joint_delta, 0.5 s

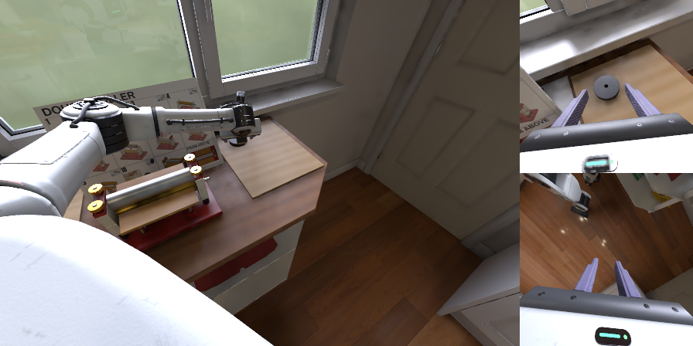R joints 133 73 -118 120 -73 96 121, 361 -340 1061, 0 0 -100, 97 23 0, 40. L joints 76 48 -90 81 36 -71 89, 656 436 913, 53 48 -71, 67 -74 0, 88. Torso joints 390. Head 30 45. Camera 140 41 1362, 61 35 -71, 50 -87 0

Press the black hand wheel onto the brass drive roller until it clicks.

L479471502411498558476500
